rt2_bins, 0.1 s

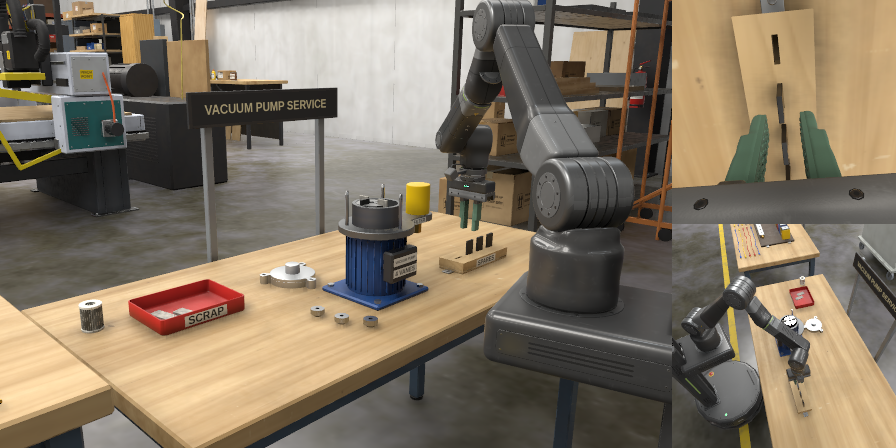R 401 -483 109, 1 0 -100, 97 -26 1, 24. Base. Camera -97 1036 514, 50 -83 -25, -86 -51 0

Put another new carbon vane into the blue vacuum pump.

0 127 128 124 129 129 128 200 128 128 128
